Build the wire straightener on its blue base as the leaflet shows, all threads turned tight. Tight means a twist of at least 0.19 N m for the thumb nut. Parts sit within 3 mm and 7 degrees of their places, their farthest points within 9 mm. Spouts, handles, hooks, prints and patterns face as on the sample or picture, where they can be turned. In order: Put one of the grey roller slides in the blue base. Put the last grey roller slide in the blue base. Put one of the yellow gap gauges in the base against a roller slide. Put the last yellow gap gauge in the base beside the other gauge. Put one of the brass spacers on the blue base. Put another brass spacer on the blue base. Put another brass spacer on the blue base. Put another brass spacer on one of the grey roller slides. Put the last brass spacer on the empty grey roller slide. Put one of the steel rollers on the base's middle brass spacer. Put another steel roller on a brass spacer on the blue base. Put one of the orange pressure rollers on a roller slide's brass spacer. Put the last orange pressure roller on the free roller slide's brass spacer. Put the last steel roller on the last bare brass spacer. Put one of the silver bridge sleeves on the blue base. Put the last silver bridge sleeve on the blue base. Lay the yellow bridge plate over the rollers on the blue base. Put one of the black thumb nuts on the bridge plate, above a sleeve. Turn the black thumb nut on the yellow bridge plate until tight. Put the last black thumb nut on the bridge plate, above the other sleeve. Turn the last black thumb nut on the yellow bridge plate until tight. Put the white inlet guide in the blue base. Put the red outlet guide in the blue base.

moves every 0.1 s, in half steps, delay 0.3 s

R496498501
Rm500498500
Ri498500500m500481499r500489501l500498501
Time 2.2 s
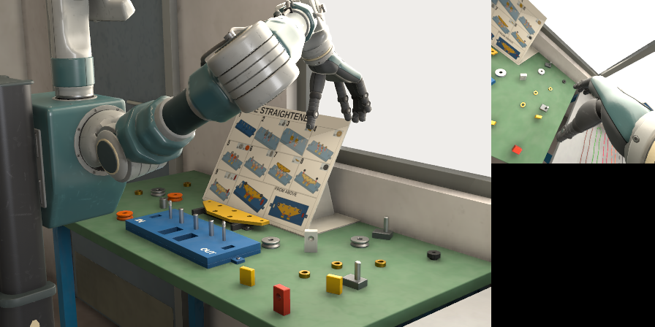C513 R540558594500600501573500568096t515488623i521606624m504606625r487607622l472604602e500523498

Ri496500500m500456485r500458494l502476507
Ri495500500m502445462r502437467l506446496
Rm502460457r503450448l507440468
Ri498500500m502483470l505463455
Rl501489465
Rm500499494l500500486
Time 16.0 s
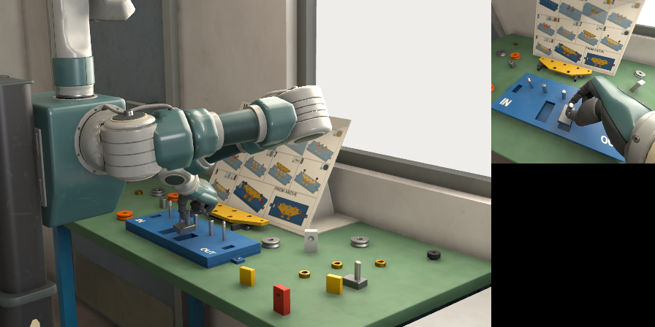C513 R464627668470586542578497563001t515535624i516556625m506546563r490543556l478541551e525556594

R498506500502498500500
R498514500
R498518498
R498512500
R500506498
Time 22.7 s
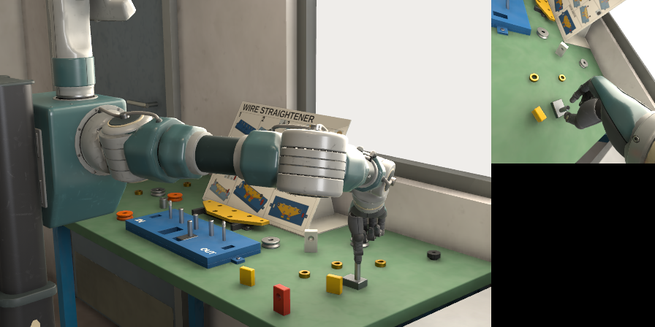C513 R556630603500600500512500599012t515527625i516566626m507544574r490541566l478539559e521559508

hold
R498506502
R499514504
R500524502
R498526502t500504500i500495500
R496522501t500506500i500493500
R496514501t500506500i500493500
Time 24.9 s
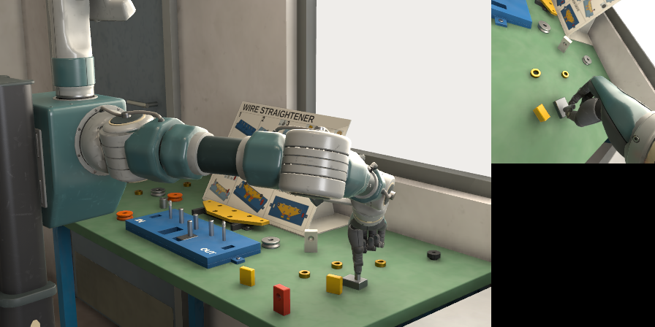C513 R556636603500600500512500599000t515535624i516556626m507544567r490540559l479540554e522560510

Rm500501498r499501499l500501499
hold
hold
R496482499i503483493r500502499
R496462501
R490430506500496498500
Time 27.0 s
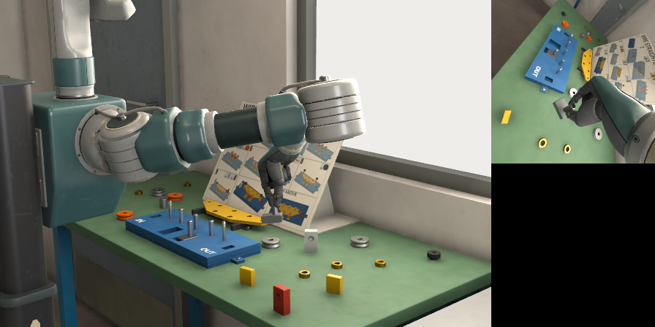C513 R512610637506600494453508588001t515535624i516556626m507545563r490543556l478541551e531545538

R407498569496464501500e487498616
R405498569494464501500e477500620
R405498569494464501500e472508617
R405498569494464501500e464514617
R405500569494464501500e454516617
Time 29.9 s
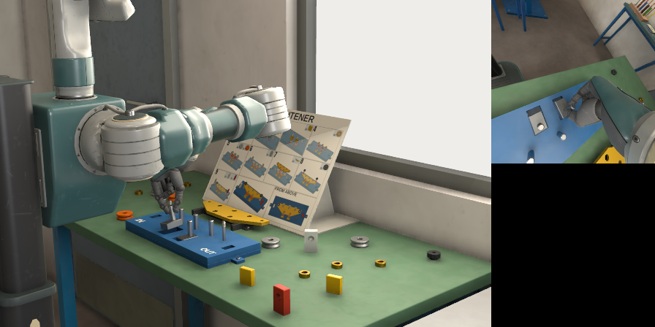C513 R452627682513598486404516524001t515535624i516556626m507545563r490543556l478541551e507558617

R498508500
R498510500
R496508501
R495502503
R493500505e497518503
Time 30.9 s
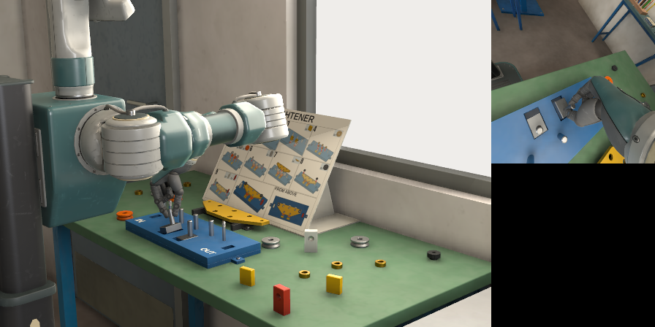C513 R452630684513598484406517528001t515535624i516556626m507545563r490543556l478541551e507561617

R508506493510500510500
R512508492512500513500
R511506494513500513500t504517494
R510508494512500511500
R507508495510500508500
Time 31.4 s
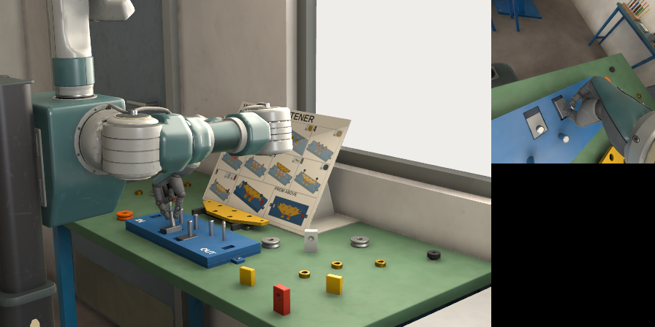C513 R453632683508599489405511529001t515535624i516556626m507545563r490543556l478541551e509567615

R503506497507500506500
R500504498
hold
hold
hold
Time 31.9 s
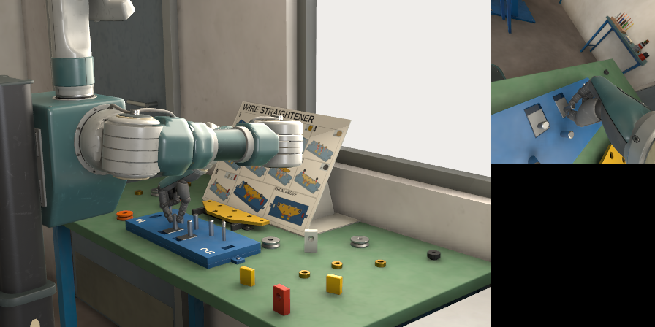C513 R454634683500600497404500529001t516535624i516556626m507545563r490543556l478541551e514573608

R498500498t502509498i502491497
R498502498t501500500i500499500
Rt500499500i500501500
Rt500499500i499501500
Rt500498500i499502500
Rt501497500
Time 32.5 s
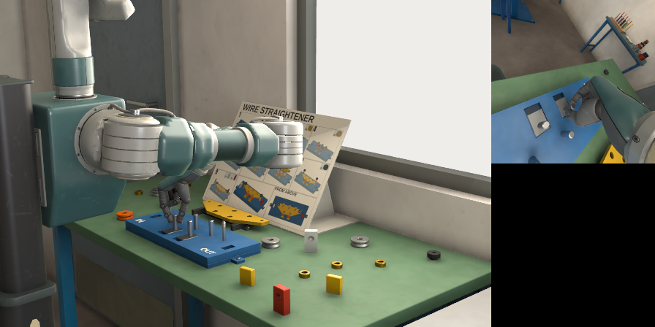C513 R454634683500600498404500529002t515534624i516557626m507545563r490543556l478541551e515573608

Rt500495500i499507499m500498503r500498504l500499502
Rt500497500i500508499m500498505r500499503l501498505
Ri499505499m500499507r500498507l500499504
Ri500501500r500499504
R498494500t500496500i500503500r500500503l500500502
R500480498t499490500i500509500m499500502r500500502
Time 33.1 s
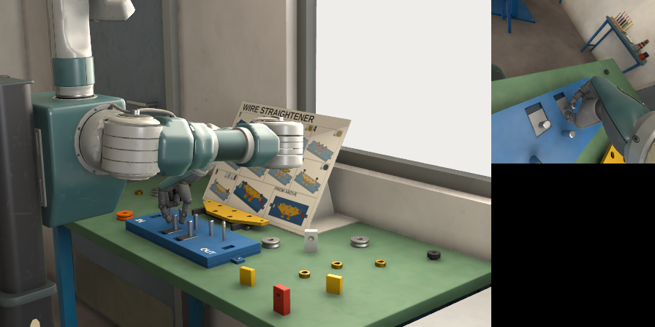C513 R455634682500600497404500529008t516529624i515562626m507544565r490542558l478541552e515573608

R507464485500502500500m499500502r500500502
R521452460500506500500t500494500m500500502r500500502l500500502e536466459
R537450434500510500500m500500502r500500502e552458434
R550460415500512500500m500500502r500499501
R554476405500512500500r500499501l501500501
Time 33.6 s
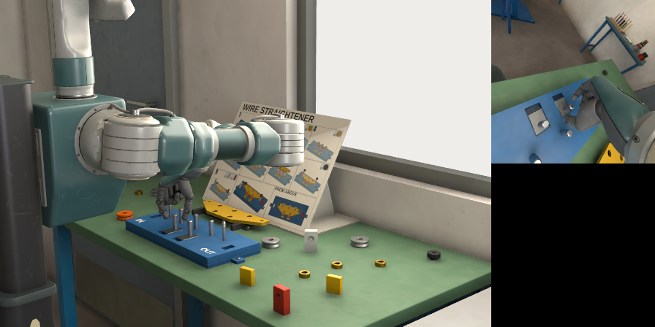C513 R455631682500600497405500530022t515521624i515573625m506543572r490541564l478540557e516571607

R556488404500514500500
R556494404500514498500e541490388
R556498404500514498500l500499501e534486383
R556500404500514500500e524490380
R556502404500514500500e518496375
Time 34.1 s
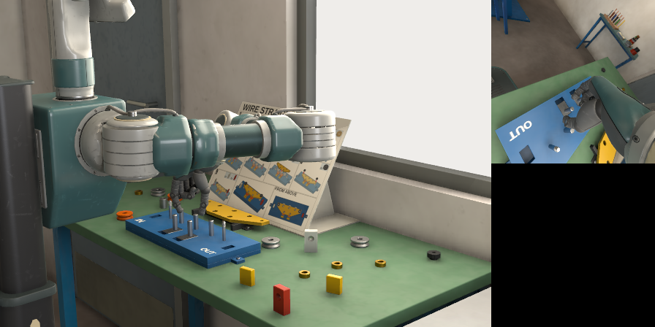C513 R467622661499600498408500539025t515519624i515575625m506543574r490540566l479540559e529564584

R556500404500512500500
R554502403498512500500
R556502404498514500500
R556504406500514500500e477498372
R553514407500512498500
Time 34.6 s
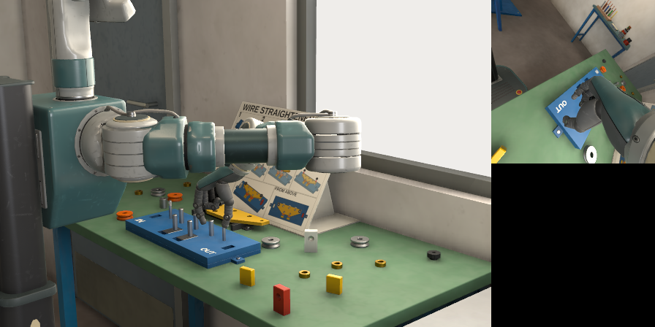C513 R482622637500600500414500550025t515519624i515575625m506543574r490540566l478539560e535562553

R550528415500512498500
R538544433498510500500
R520550464
R504546491
R498528502
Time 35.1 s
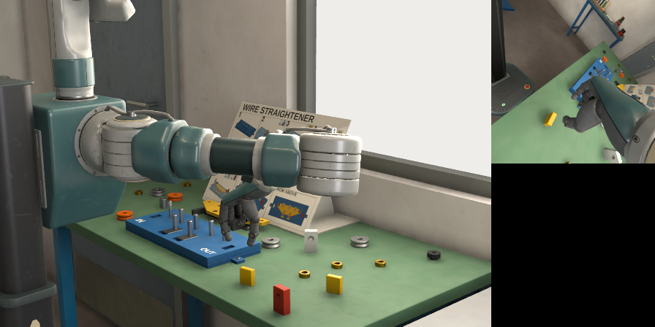C513 R496625613500600500420500560025t515519624i515575625m506543574r490540566l478539560e528563522

R497510503
R498502500
hold
hold
hold
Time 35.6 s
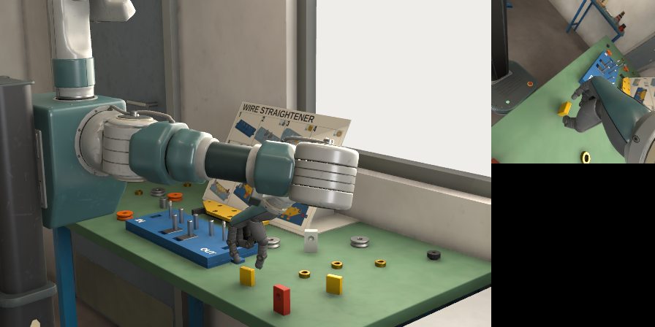C513 R499634608500600500421500562025t515519624i515575625m506543574r490540566l478539560e526566518

hold
hold
hold
R496498501
R495498503
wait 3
R496512501
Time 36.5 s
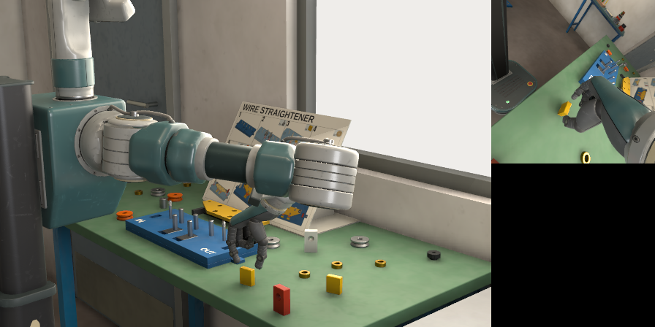C513 R499634608500600500421500562025t515519624i515575625m506543574r490540566l478539560e526566518

R496524501500502500500t500503500i500498500
R496528501t500505500i500495500
R498522502t500505500
R498514500t500504500i500495500
Rt500504500i500495500
Rt500504500i500495500
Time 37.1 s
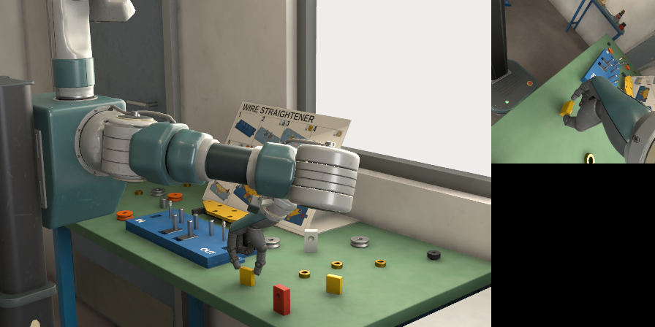C513 R499638609500600500422500562022t515521624i515574625m506543574r490540566l478539560e527567519

Rt500504500i500495500
Rt500503499i500496499l500500499
Rt500509497i501490497m500500498r500500498l501501498
Rt501515496i502485496m500500497r500500497l501500497
Rt501516496i502486496m500500497r500500497l501501497
Ri502485496m500500497r500500497
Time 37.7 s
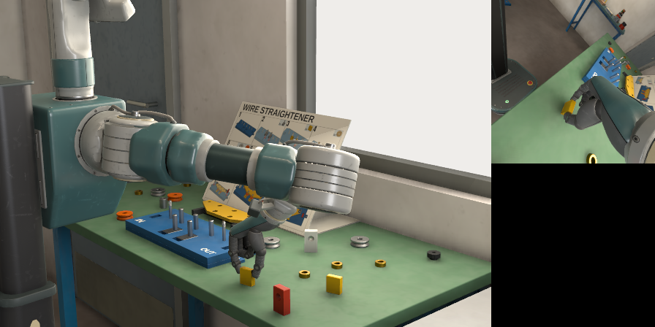C513 R499640609500600500422500562015t515526625i515568626m506543574r490540566l478539560e527568519

R496490501m500500497r500500497l501500498
R495474503m500500497r500500497l500500498
R484456519500502498500m500500497r500500497l500500498
R466442542500506498500e514480530
R447442564500508500500m500500497r500501497l500501498e524478559
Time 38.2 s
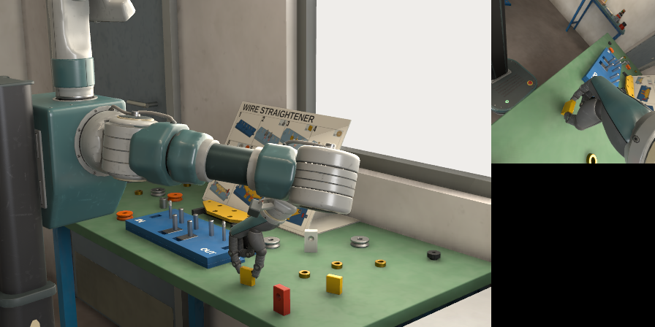C513 R499640609500600500422500562013t515527624i515567625m506543570r490540562l479540556e527568519

R437456580500510500500
R429472589500510500500
R428480593500510500500m500501498r499501499l500501498
R426484592500512500500e514488620
R426490592502512500500e506486622
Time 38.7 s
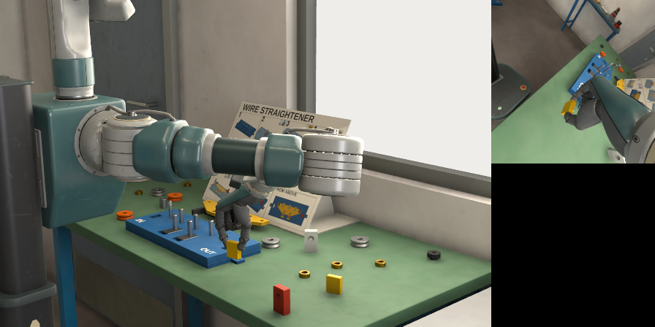C513 R492628618500600500424500565013t515527624i515567625m506543566r490540558l479540553e531564530

R424494592502512500500m500501499r500502499
R426498592502512500500
R428500593502512500500
R429508591502512500500
R441522573500508498500e471508594
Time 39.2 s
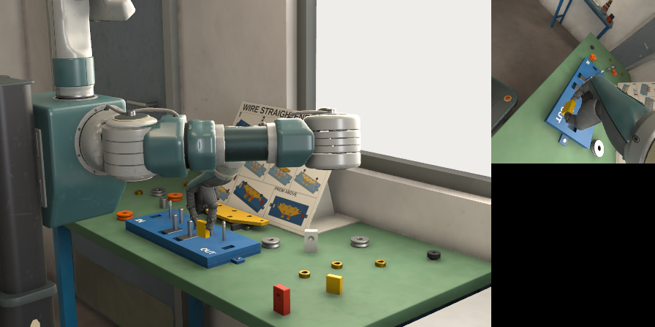C513 R472624644500600499431500573014t515527624i515567625m506544563r490542556l478542551e534561561

R462538543500506498500
R484538515
R496524501
R500510500
hold
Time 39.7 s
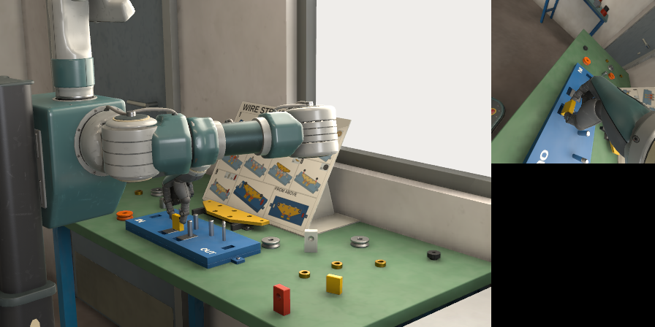C513 R458627663500600499437501578014t515527624i515567625m506545563r490543556l478542551e528563587

hold
hold
hold
hold
R496502499500498502500
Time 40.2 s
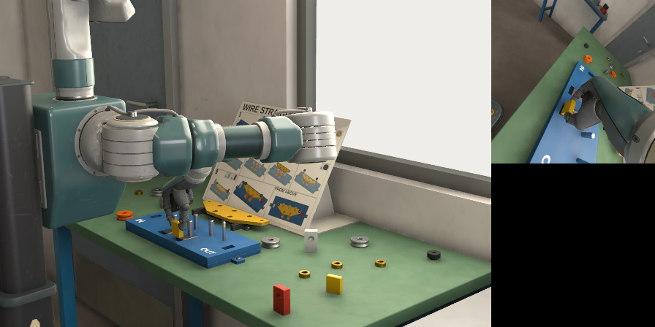C513 R458631664500600500438500578014t515527624i515567625m506545563r490543556l478542551e528565587

R494506501
R496512501
R496514499
R498518500
R498520500
R498518500
R496512499
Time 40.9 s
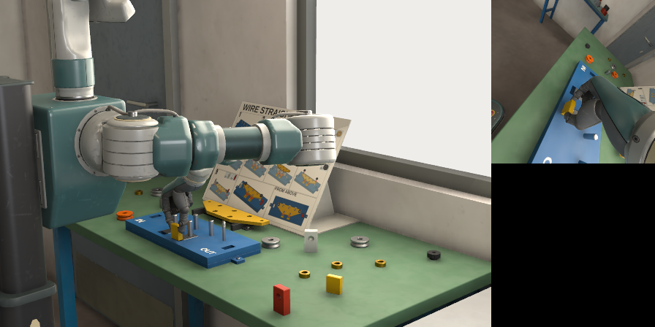C513 R457633664499600500437500578014t515527624i515567625m506545563r490543556l478542551e528567587

hold
hold
hold
R498500500t500508498i501493498
R498502500t500499500i500499500
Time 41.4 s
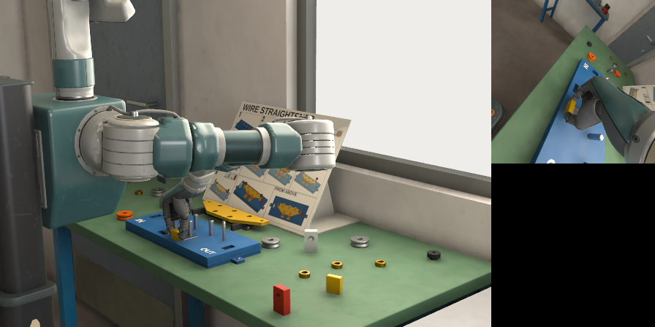C513 R457637664499600500437500578014t515527624i515567625m506545563r490543556l478542551e528569587

Ri500501500
Rt500498500i500501500
Rt500498500i500502500
Rt500497500i500502500
Rt500496500i500505500m500499504r500498503l500499503
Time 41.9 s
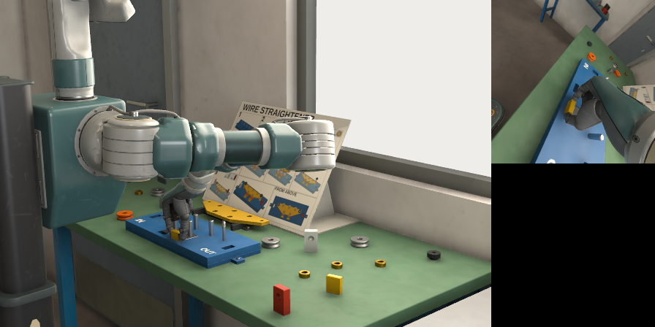C513 R457637664499600500437500578016t515525624i515568625m506545563r490543556l478542551e528570587

Rt500496500i500504500m500499506r500497504
Rm500500506r500498506l501498506
Rm500500506l500499504
Rm500500505l500500502
R498492500t500499500i500501500m500500502r500500502l500500502
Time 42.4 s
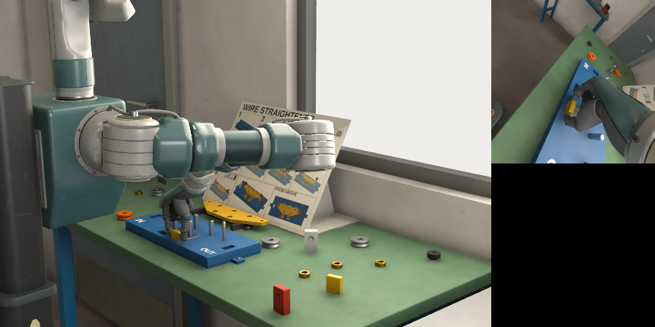C513 R457637664499600500437500578022t515522624i514573625m506544565r490542558l478541552e528570587

R498476500m500500502r500500502
R510456490502498500500r500500502
R532440474500496500500m500500502r500500502l501500501
R557438455500494500500m500500501l501500501e529456426
R573450440500492500500
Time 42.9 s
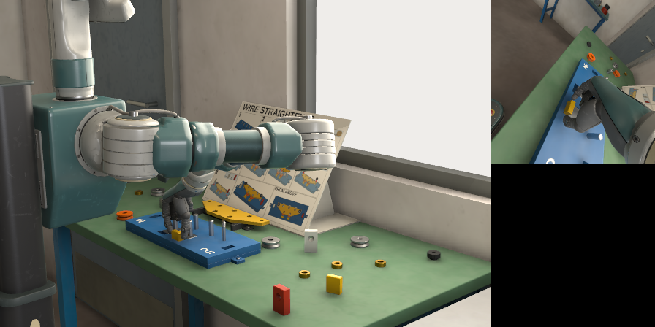C513 R457636664499600500437500578025t514519624i515575625m506544572r490540563l478540557e528569587

R581470432500492500500l500500501
R585486431498490500500
R587492431498490500500
R587496431498490500500
R587500429500490500500e496506397
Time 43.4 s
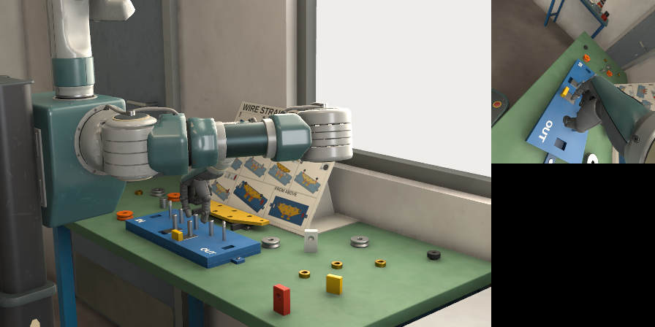C513 R472623652499600501433499574025t514519624i515575625m506544574r490540566l479539559e534561568

R587502429500490498500e491504404
R587500429498490498500e487502411
R587500431498490500500e484504423
R587500431498492500500e482502426
R587500431498492500500e481502436
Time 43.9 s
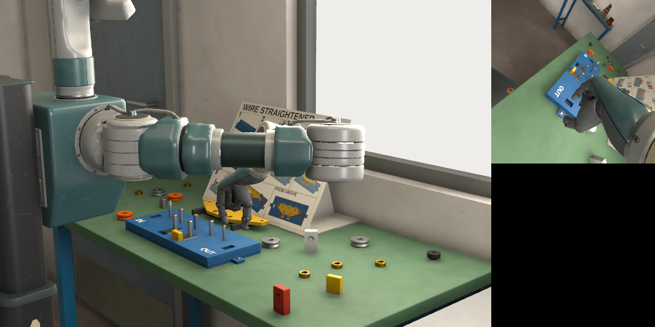C513 R495622634499600501427499569025t514519624i515575625m506544574r490540566l479539560e534563541

R587500429498490498500e481504447
R587500429500490500500e482504453
R587502431500490500500e485500464
R587506431498490500500e487498468
R584516435498490498500
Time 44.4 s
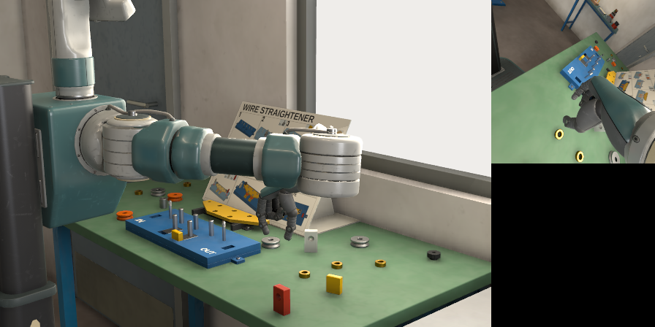C513 R517622616500600500422500563025t514519624i515575625m506544574r490540566l479539560e529564524

R579530438498492498500
R557544453
R528552475498498500500
R503542495
R496524501
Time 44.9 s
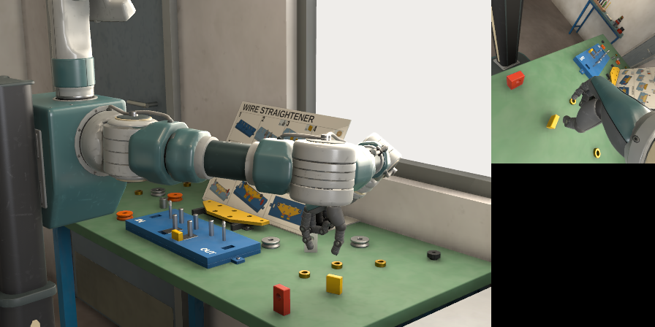C513 R539625599500600500417499556025t514519624i515575625m506544574r490540566l479539560e526564517

R496508501
hold
hold
hold
hold
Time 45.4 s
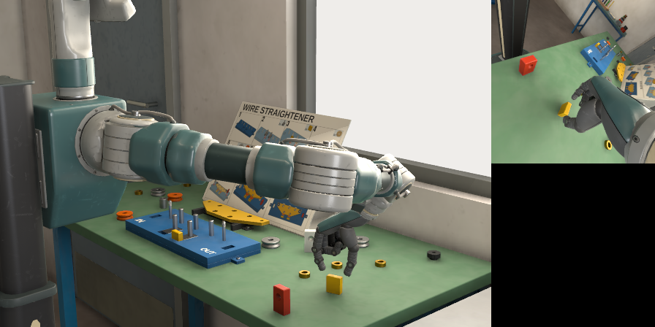C513 R543634595500600500417500556025t514519624i515575625m506544574r490540566l479539560e526567517

hold
R497512503
R497524503t501503500i501497500
R495528503t501505500i501495500
R496522499i500495500
R498512500t500504500i500495500
R498504500t500503500i500495500
Rt500503500i500495500
